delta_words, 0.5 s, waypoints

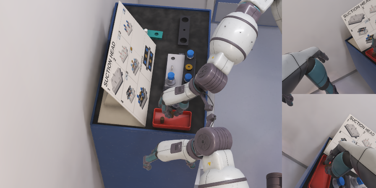R 98 1452 860, -3 100 1, -99 -3 11, 5, tips 22 44 153, 34 70 155, 8 70 154. L 75 1349 601, 0 100 0, 100 0 -8, 119, tips 22 14 152, 30 -130 154, 6 -130 154. Base. Camera 2489, -1 84 55, 100 2 0

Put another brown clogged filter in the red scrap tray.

R left 3 down 32 away 2 close 5t500507498i499496498m500496498 L right 0 B500500500
